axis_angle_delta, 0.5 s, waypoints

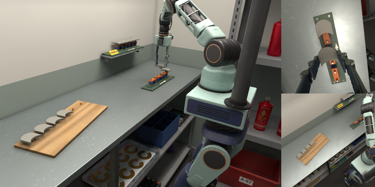R 490 -429 125, 0 1 -100, -100 -3 0, 55. Base. Camera -156 963 531, 46 -80 -38, -86 -51 6

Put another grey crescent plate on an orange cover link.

position: -0.6 -3.7 -1.9; rotation: -0.35 -0.22 -0.91 1.6; gripper: 4.4
base: 0.0 0.0 0.0
